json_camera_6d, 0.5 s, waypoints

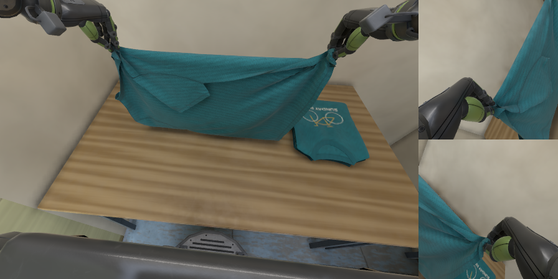R 312 -212 433, 2 30 95, -14 -94 30, 0, tips 17 43 123, 16 58 125, 4 49 126, -13 47 122, -27 49 110. L -262 -257 469, 3 25 97, -61 77 -18, 0, tips 12 -37 125, 22 -50 126, 3 -51 127, -12 -47 122, -28 -49 109. Base. Head 6 54. Camera 627, 0 -58 -81
{"right": {"position": [0.312, -0.212, 0.433], "rotation": [-0.990, 0.140, -0.020, -0.139, -0.945, 0.297], "gripper": 0.000, "thumb": [0.017, 0.043, 0.123], "index": [0.016, 0.058, 0.125], "middle": [0.004, 0.049, 0.126], "ring": [-0.013, 0.047, 0.122], "little": [-0.027, 0.049, 0.110]}, "left": {"position": [-0.262, -0.257, 0.469], "rotation": [0.795, 0.579, -0.179, -0.605, 0.774, -0.183], "gripper": 0.000, "thumb": [0.012, -0.037, 0.125], "index": [0.022, -0.050, 0.126], "middle": [0.003, -0.051, 0.127], "ring": [-0.012, -0.047, 0.122], "little": [-0.028, -0.049, 0.109]}, "base": [0.000, 0.000, 0.000], "head": [0.098, 0.950]}

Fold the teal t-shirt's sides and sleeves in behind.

{"right": {"position": [0.318, -0.307, 0.418], "rotation": [-0.995, 0.096, 0.025, -0.092, -0.985, 0.145], "gripper": 0.000, "thumb": [0.021, 0.081, 0.099], "index": [0.020, 0.036, 0.115], "middle": [0.005, 0.035, 0.118], "ring": [-0.013, 0.048, 0.122], "little": [-0.027, 0.049, 0.110]}, "left": {"position": [-0.255, -0.355, 0.454], "rotation": [0.817, 0.566, -0.106, -0.575, 0.814, -0.084], "gripper": 0.000, "thumb": [0.022, -0.084, 0.097], "index": [0.018, -0.024, 0.112], "middle": [0.005, -0.035, 0.118], "ring": [-0.012, -0.047, 0.122], "little": [-0.028, -0.049, 0.109]}, "base": [0.000, 0.000, 0.000], "head": [0.097, 0.950]}
